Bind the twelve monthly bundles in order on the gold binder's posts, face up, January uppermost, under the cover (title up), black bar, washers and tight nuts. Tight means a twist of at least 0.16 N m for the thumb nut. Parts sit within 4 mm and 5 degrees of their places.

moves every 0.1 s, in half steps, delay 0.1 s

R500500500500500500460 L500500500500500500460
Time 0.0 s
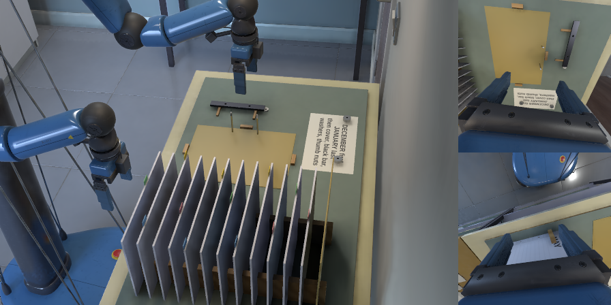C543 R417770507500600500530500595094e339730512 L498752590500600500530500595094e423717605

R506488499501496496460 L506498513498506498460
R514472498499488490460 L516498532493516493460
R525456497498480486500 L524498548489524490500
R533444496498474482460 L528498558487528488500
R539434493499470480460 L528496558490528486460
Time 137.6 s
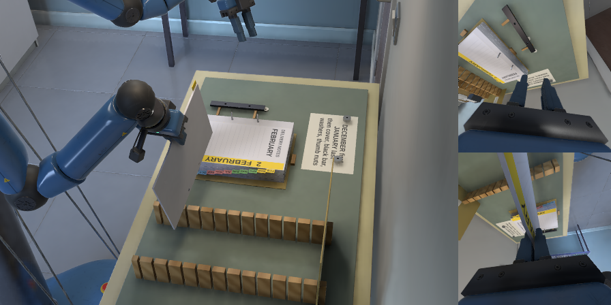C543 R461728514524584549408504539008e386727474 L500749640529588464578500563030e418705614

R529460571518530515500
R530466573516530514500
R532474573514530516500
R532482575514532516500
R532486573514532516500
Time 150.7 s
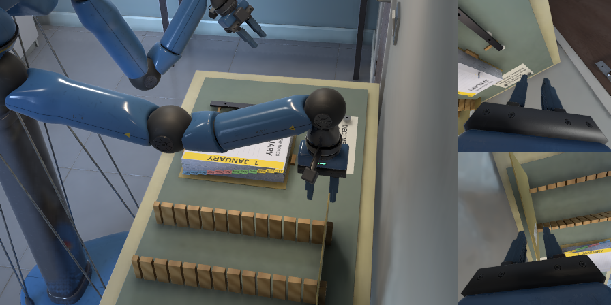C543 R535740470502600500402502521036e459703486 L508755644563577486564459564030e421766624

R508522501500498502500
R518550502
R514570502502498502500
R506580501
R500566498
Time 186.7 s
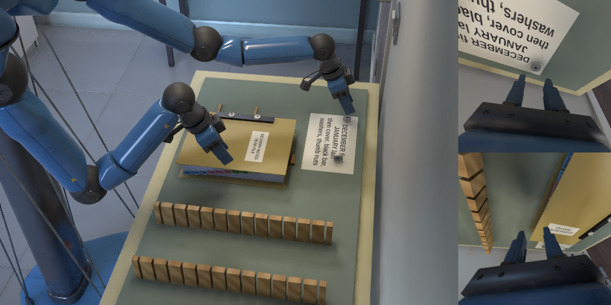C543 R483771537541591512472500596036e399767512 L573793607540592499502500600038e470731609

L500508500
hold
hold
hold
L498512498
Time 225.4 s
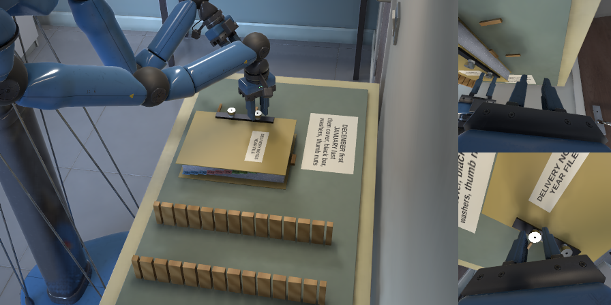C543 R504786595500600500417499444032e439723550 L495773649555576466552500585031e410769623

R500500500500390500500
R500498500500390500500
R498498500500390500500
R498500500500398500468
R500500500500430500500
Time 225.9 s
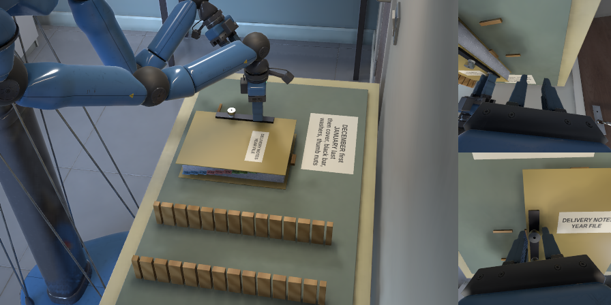C543 R504786595500600499517499401032e439723550 L495773649555576466552500585031e410769623

R500500500500468500500
R500500500500490500500
hold
hold
hold
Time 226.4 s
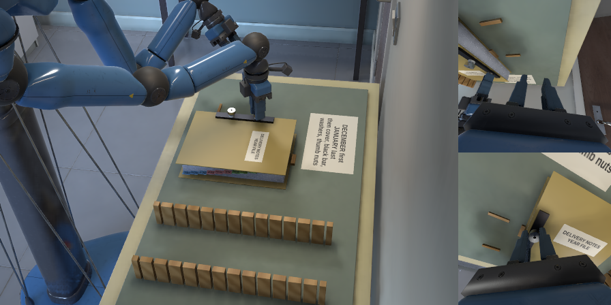C543 R504786595500600499539499408022e439723550 L494773649555576466552500585031e410769623

R500500498500500500500
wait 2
R500500498500546500500
R500500498500592500500
R500500498500608500500
R500500498500610500500
R500500500500610500500
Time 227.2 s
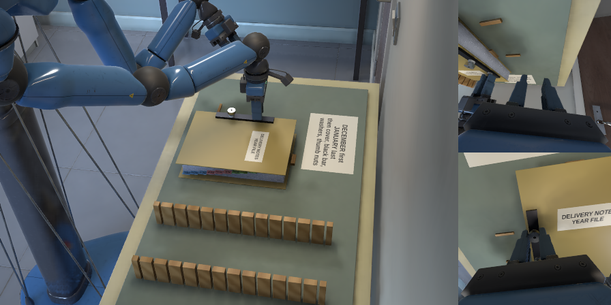C543 R504786595500600500476499403022e439723550 L494773649555576466552500585031e410769623

R500500500500610500500
R500500500500610500500
R500500500500610500500
R500500500500608500500
R500500500500608500500
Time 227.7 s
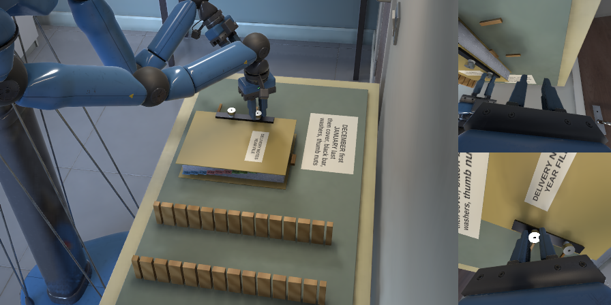C543 R504786595499600500404499472022e439723550 L494773649555576466552500585031e410769623

R502500500500610500500
R502500500500610500500
R502500500500610500500
R502500500500610500500
R502500500500610500500
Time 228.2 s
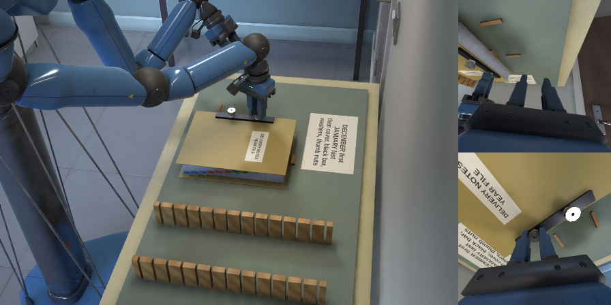C543 R504786595499600500435499576022e439723550 L494773649555576466552500585031e410769623

R502500500500610500500
R502500500500610500500
R502500500500610500500
R502500498500610500500
R502500498500610500500
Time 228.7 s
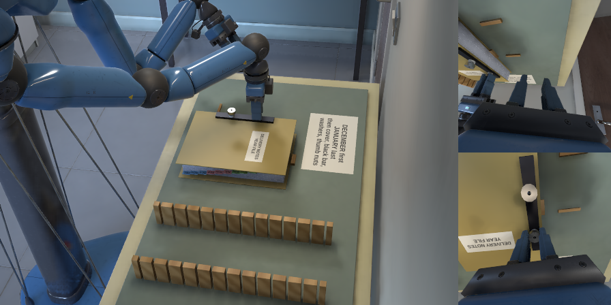C543 R504786595500600501532499595022e438724549 L494773649555576466552500585031e410769623

R502500498500610500500
R502500498498604500500
R502500498498580500500
R502500498500552500500
R502500498500540500500
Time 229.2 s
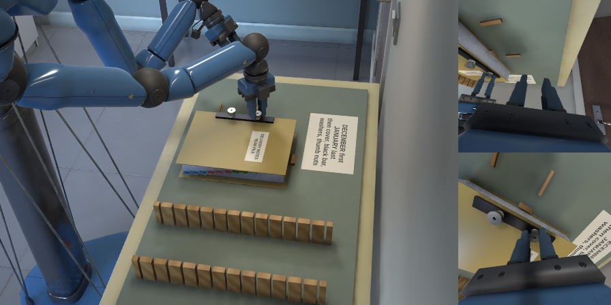C543 R504786595500600500589500545022e438724550 L494773649555576466552500585031e410769623

R502500498500538500500
R502500498500538500500
R502500498500542500500
R502500498500568500500
R502500498500590500500
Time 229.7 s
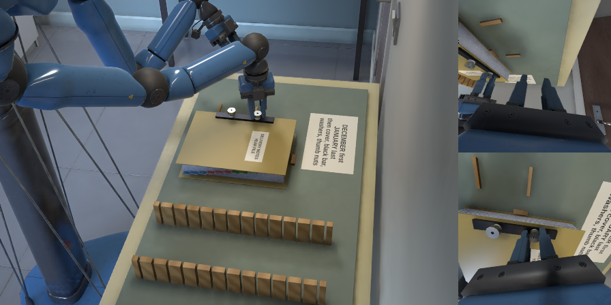C543 R504786595500600500600500507021e438724550 L494773649555576466552500585031e410769623

R502500498500576500500
R500500498500552500500
R500500498500540500500
R500500498500538500500
R500500498500538500500
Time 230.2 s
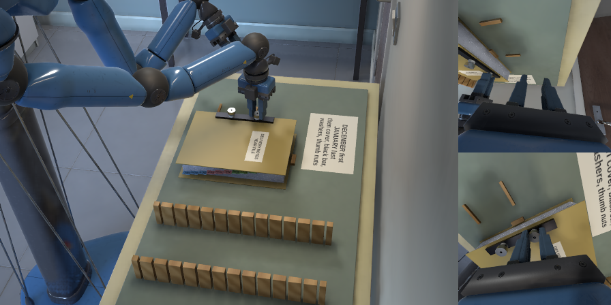C543 R504786595500600500587500451021e438724550 L495773649555576466552500585031e410769623

R500500498500536500510
R500500498500524500500
R500500498500512500500
R500500498500506500500
R500500498500506500500
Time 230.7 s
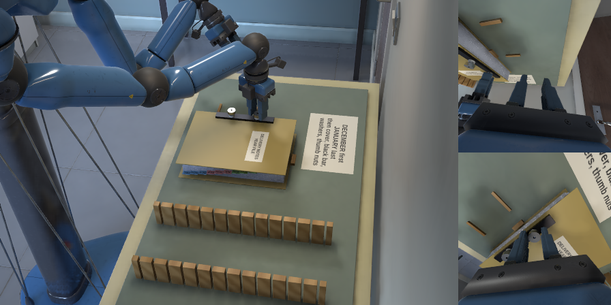C543 R504786595500600500575500433032e439723550 L495773649555576466552500585031e410769623

R500498500
R500498502500496500500
R500498502500456500500
R498500500500414500500
R498500500500394500500
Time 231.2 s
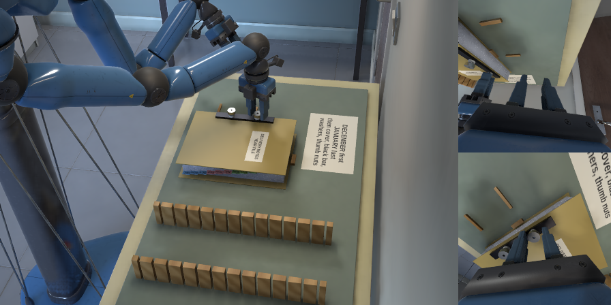C543 R505786595500600500587499450031e439723550 L495773649555576466552500585031e410769623

R500500500500392500500
R500498500500392500500
R500498500500390500500
R500500500500390500500
R500500500500390500500
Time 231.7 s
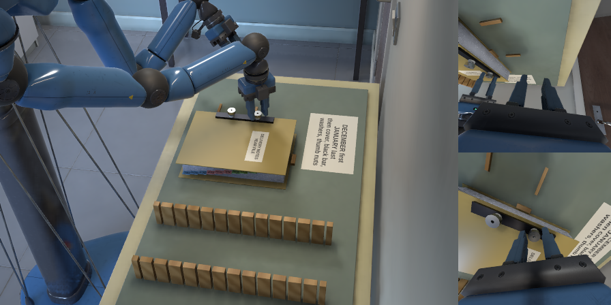C543 R504786595501600500582499558031e438724550 L495773649555576466552500585031e410769623

R500500500500390500500
R500500500500390500500
R498500500500390500500
R498498500500392500500
R500498500500390500500
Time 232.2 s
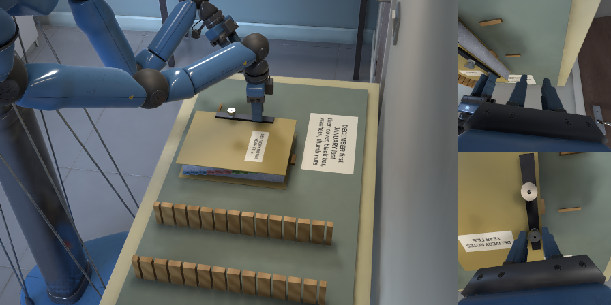C543 R504787595500600501502499600031e438724549 L495773649555576466552500585031e410769623

R500498500500390500500
R500500500500390500500
R500500500498390500500
R500500498498392500500
R498500500500390500500
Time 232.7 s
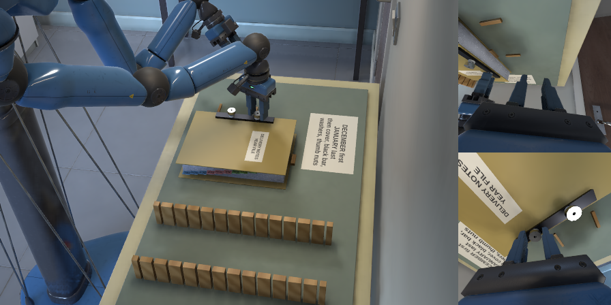C543 R505786595500600500414500552031e439723550 L495773649555576466552500585031e410769623

R498500500500390500500
R500498500500390500500
R500498500500392500500
R500500500500392500500
R498500500500390500500
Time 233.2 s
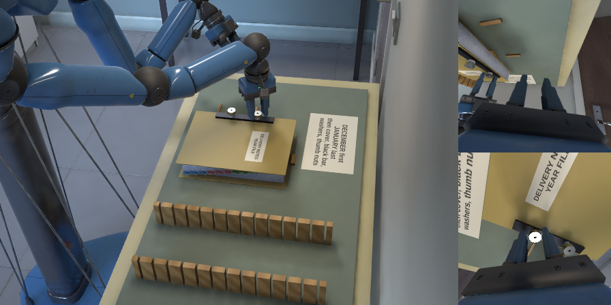C543 R504786595500600500417499444031e439723550 L495773649555576466552500585031e410769623

R500498500500390500500
R500500500500390500500
R500500500500390500500
R500500500500390500500
R500498500500398500468
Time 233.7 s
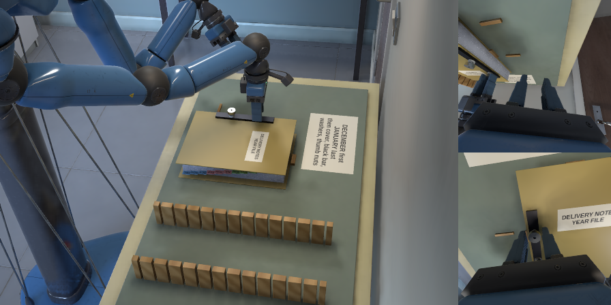C543 R504787595500600499507499400031e439723550 L495773649555576466552500585031e410769623

R500498500500432500500
R498500500500468500500
R498500500500488500500
hold
R500500498
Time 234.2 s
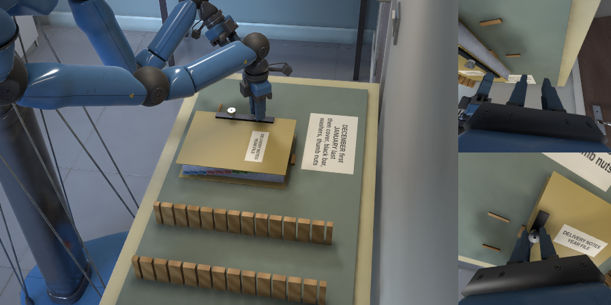C543 R504786595500600499540499408022e439723550 L494773649555576466552500585031e410769623

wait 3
R500500498500540500500
R500500498500580500500
R500500498500594500500
R500500498500590500500
R500500500500568500500
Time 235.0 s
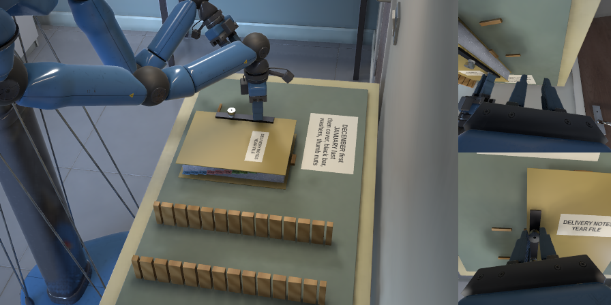C543 R504786595500600499494499400022e439723550 L494773649555576466552500585031e410769623

R500500500500546500500
R500500500500534500500
R500500500500498500500
hold
hold
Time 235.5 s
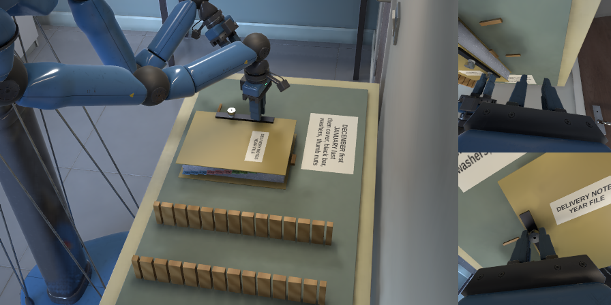C543 R504786595499600500459499409021e439722550 L494773649555576466552500585031e410769623

hold
hold
R500500500500528500500
R500500500500554500500
R500500500500552500500
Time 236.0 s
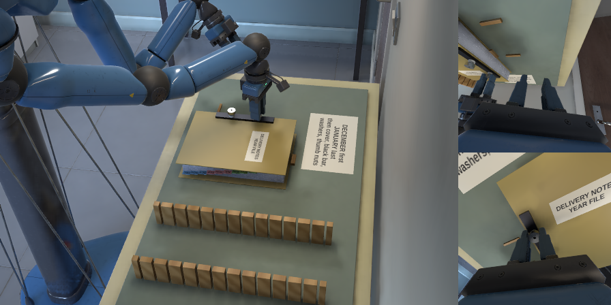C543 R504786595499600500449499414021e439722550 L494773649555576466552500585031e410769623

R500500500500536500500
R500500500500520500500
hold
hold
R500500500500528500500
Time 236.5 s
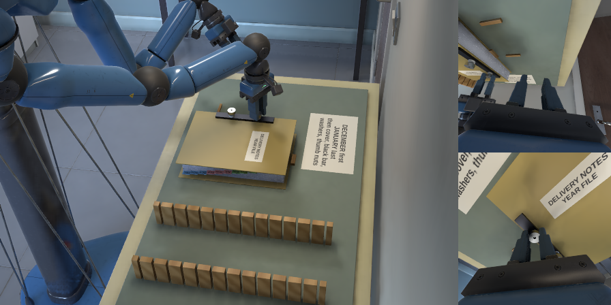C543 R504786595499600500432499427021e439723550 L494773649555576466552500585031e410769623

R500500500500554500500
R500500500500564500500
R500500500498566500500
R500500500498566500500
R502500502500564500500
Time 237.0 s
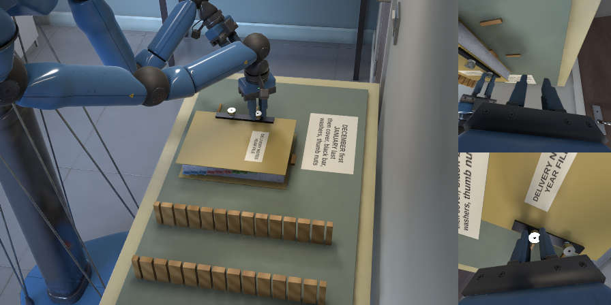C543 R504786595499600500405499468021e439723550 L494773649555576466552500585031e410769623

R502500502500564500500
R502500500500568500500
R502500500500582500500
R502500500500590500500
R502500500500572500500
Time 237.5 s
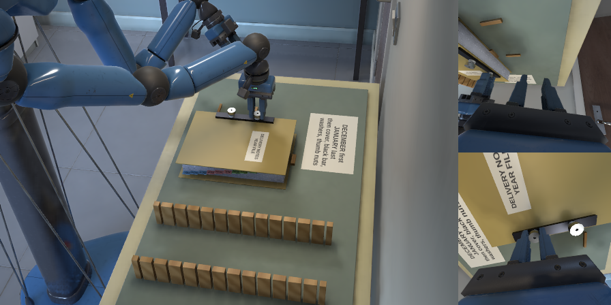C543 R504786595499600500409499542021e439723550 L494773649555576466552500585031e410769623

R502500500500550500500
R502500500500538500500
R500500500500488500500
hold
hold
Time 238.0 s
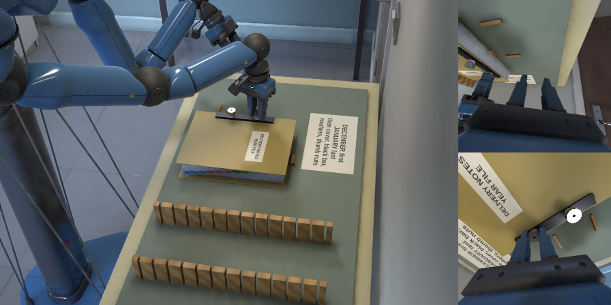C543 R504786595499600500416499554022e439723550 L495773649555576466552500585031e410769623

hold
hold
R500500498500528500500
R500500498500554500500
R500500498500554500500
R500500500500538500500
